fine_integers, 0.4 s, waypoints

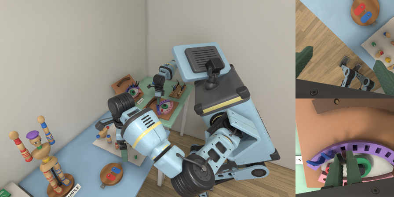R 486 -207 810, 0 -2 -100, 6 -100 2, 8. L 501 428 997, 1 0 -100, 34 -94 0, 110. Base. Camera 299 818 1492, 22 -82 -53, -97 -26 -1
48570,-20746,81021,31195,930,-38,812,50090,42756,99717,-30943,-5417,-209,11000,0,0,0

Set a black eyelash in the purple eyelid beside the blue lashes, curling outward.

48764,-20694,80421,31244,970,37,12,49984,42642,99641,-30949,-5362,-152,11000,-28,-3,7
